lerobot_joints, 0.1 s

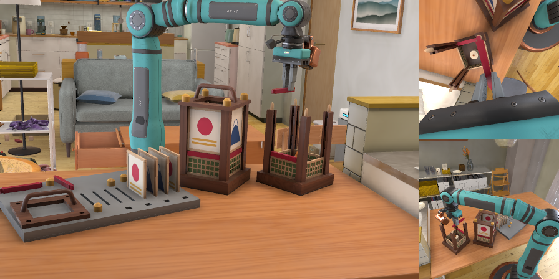R joints -34 -7 98 0 90 -73, 492 292 299, -1 -1 -100, -95 -30 1, 12. Camera 1846 -696 519, -86 45 -24, 46 89 3
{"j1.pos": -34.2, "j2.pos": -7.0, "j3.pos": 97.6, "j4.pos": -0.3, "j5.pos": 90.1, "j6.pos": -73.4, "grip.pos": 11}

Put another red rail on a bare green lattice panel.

{"j1.pos": -34.5, "j2.pos": -6.9, "j3.pos": 99.7, "j4.pos": -0.2, "j5.pos": 87.7, "j6.pos": -73.3, "grip.pos": 0}
